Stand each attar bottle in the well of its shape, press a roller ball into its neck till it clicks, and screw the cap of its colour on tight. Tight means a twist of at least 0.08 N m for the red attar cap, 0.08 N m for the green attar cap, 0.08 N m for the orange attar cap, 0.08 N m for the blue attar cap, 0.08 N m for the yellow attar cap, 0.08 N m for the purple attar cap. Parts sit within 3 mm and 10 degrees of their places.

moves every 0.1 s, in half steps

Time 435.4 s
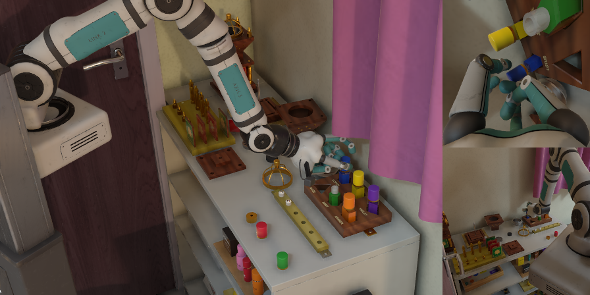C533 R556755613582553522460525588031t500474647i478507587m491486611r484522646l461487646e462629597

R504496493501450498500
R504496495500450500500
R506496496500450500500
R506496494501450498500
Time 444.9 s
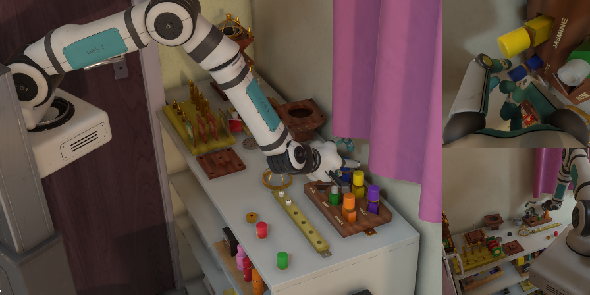C533 R557755612561553559423526558031t500473647i478507587m491486611r484522646l461487646e465637582

R504498495508448496500
R504500495508456496500
R501500498506468496500
R498498499503482497500
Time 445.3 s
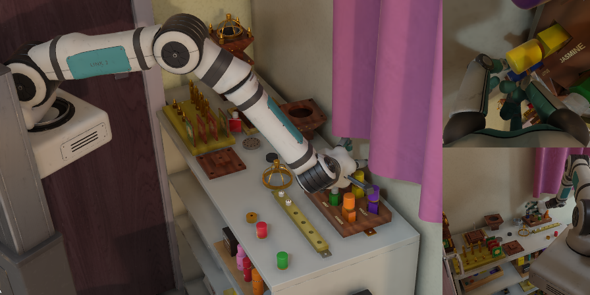C533 R558755611537548579408526528031t500473647i478507587m491486611r484522646l461487646e467649577

hold
R497496501
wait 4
R497496501
hold
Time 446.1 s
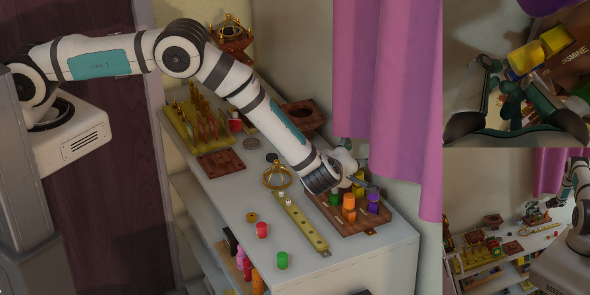C533 R558755612535548581407527525031t500473647i478507587m491486611r484522646l461487646e468651576

hold
R496498501
hold
Rt500510500r506493500
hold
Rr505492500
